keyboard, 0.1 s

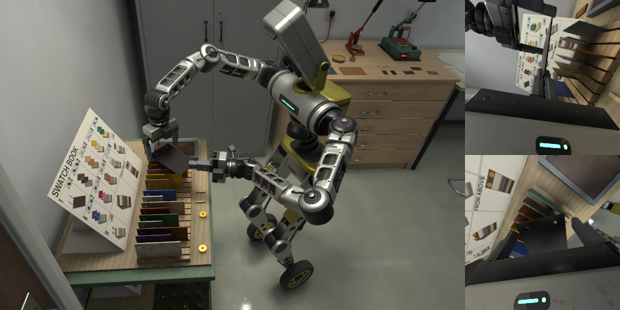R -216 755 895, 0 100 0, 64 0 77, 110. L -103 763 829, -100 0 8, 0 100 0, 2. Base. Camera 915, 3 65 76, 100 -5 0

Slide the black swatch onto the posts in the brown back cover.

R> x35 L> x2
